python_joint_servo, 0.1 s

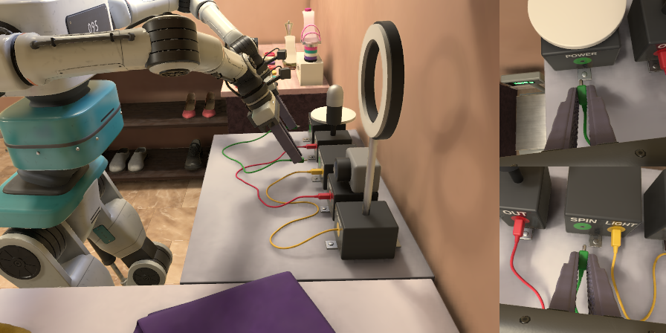R joints 94 -5 -114 74 -112 64 -88, 571 68 59, 50 -1 -86, -2 -100 0, 12. L joints 100 52 -122 105 -122 52 -107, 565 287 58, 50 4 -87, 8 -100 0, 12. Torso joints 339. Base. Camera 527 -859 529, -7 88 -47, 100 5 -5
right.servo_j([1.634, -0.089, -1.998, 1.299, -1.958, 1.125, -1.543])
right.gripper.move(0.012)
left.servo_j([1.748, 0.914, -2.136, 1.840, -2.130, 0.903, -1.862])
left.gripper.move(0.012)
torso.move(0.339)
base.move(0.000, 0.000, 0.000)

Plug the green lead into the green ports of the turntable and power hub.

right.servo_j([1.618, -0.083, -2.005, 1.275, -1.964, 1.081, -1.609])
right.gripper.move(0.000)
left.servo_j([1.739, 0.912, -2.141, 1.807, -2.113, 0.857, -1.929])
left.gripper.move(0.000)
